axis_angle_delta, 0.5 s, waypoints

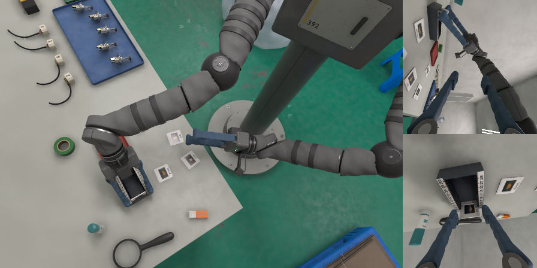R 734 -296 51, 31 48 -82, -85 53 -1, 62. L 520 -216 147, 43 -87 23, 1 26 97, 60. Camera 800 -139 901, -37 -8 -93, -44 89 10

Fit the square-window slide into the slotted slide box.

right position: 0.1 0.0 7.1
left position: 0.0 0.0 0.0
